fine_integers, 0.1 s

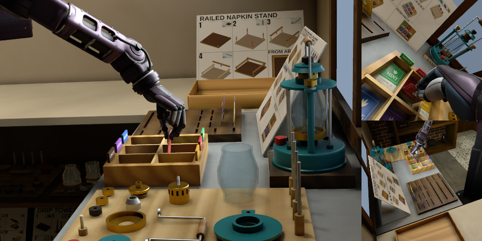R 260 -533 905, -7 1 -100, 77 -63 -7, 0, tips 13 33 105, 21 44 106, 5 44 106, -8 35 48, -18 35 44. Base. Camera -390 -1686 1263, 49 84 -24, 85 -52 -6
25961,-53267,90468,-27987,-13226,948,0,1268,3275,10542,2064,4393,10567,518,4443,10551,-811,3536,4821,-1813,3451,4400,0,0,0

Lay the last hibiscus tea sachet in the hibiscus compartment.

25980,-53268,90420,-27984,-13224,951,0,1268,3175,10542,2064,4493,10567,518,4543,10551,-817,3503,4839,-1789,3459,4410,5,2,1
